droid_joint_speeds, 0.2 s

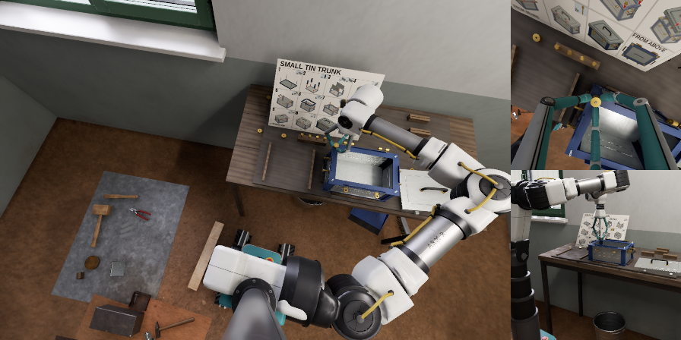R joints 106 40 -111 106 97 -77 154, 578 -168 136, 0 0 -100, -1 -100 0, 19, tips 0 -16 199, 14 8 199, -14 7 199. Torso joints 401. Base. Camera 44 9 1050, 34 11 -93, 29 -96 0

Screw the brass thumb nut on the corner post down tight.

[-0.05, 0.02, 0.07, 0.02, -0.05, -0.05, -2.03, 0.87, 0.000, -0.018, 0.001, 0.010, 0.004, -0.001, -0.011, 0.005, 0.003, -0.002, 0.000, 0.000, 0.00]
